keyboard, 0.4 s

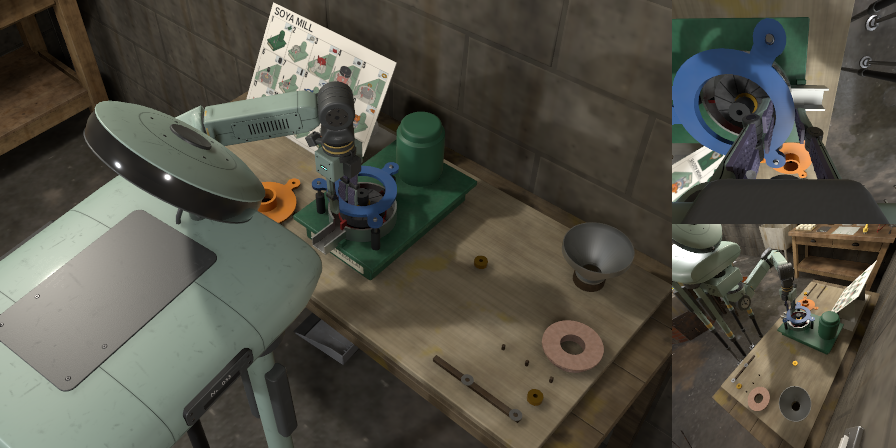R -43 1102 1125, 0 100 0, -71 0 -71, 28. Base. Camera 1285, -4 72 69, 100 5 0

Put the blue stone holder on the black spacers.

> f9 x28
